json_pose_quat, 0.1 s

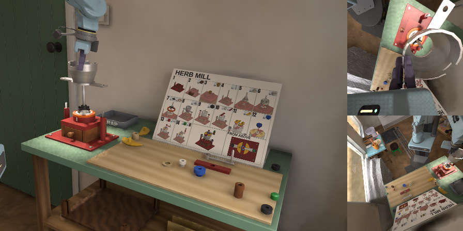R 393 382 277, -17 4 -98, 11 99 2, 5. Base. Camera 409 -626 429, 29 91 -30, 96 -28 7
{"arm": {"position": [0.393, 0.382, 0.277], "rotation": [0.088, -0.055, -0.995, -0.014], "gripper": 0.005}, "base": [0.000, 0.000, 0.000]}

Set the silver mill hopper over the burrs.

{"arm": {"position": [0.393, 0.382, 0.247], "rotation": [0.087, -0.055, -0.995, -0.016], "gripper": 0.000}}
